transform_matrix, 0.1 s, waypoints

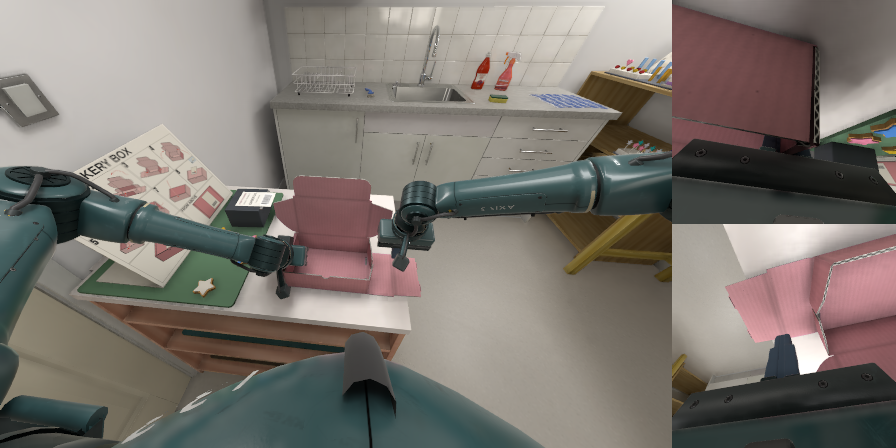R 485 -107 90, 25 -1 -97, 1 100 0, 0. L 503 168 28, 62 -1 -78, 1 100 -1, 9. Base. Head 6 43. Camera 111 8 534, 72 7 -69, 10 -100 0
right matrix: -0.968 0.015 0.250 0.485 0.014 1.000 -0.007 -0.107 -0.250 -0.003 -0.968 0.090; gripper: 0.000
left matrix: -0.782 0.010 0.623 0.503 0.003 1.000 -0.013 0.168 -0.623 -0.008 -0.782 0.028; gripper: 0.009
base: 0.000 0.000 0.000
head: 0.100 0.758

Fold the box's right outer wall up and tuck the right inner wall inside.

right matrix: -0.984 0.015 0.176 0.483 0.014 1.000 -0.005 -0.136 -0.176 -0.003 -0.984 0.080
left matrix: -0.781 -0.001 0.624 0.503 -0.004 1.000 -0.003 0.168 -0.624 -0.004 -0.781 0.029; gripper: 0.007
head: 0.088 0.750
